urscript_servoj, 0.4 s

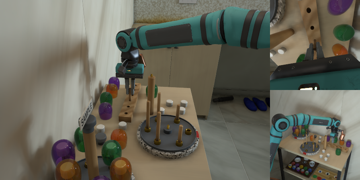R joints 38 19 87 0 74 56, 678 -476 852, 0 0 -100, 100 -6 0, 11. Camera 620 372 1316, 4 -88 -47, -100 -4 0
servoj([0.6562, 0.3325, 1.5173, -0.0013, 1.2905, 0.9770])
rq_move(230)

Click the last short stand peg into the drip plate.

servoj([0.6569, 0.3267, 1.5007, -0.0015, 1.3129, 0.9764])
rq_move(254)
